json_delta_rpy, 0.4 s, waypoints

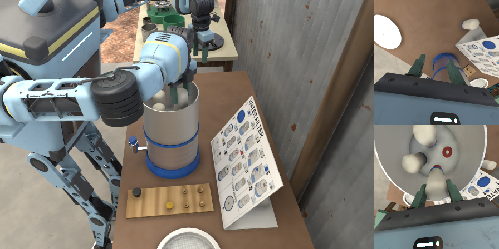R 404 75 364, -1 0 -100, 47 88 0, 47. L 414 347 361, 0 0 -100, 70 -72 0, 55. Base. Camera 612 -654 962, -18 70 -69, 97 24 -1

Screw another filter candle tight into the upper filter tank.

{"right": {"position": {"x": 1.0, "y": 0.7, "z": -15.7}, "grip": 0.34}, "left": {"position": {"x": -0.1, "y": 0.0, "z": -0.3}}}
